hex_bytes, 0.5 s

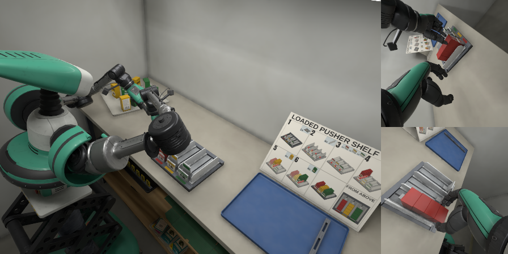R -72 641 754, -9 99 14, 71 16 -69, 55, tips 15 12 124, 24 81 126, 6 81 125, -10 41 59, -22 41 53. L -192 608 937, 26 92 30, -76 0 65, 51, tips 15 -14 125, 24 -79 126, 6 -80 126, -10 -40 66, -22 -39 59. Base. Camera 772, 4 60 80, 100 -6 0

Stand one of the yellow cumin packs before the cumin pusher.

80D7C569080080080077E7FA80C8008008008008008008008027E982D8097F283780080080080080080079A800800800800800800800800800800800800800800800800800800
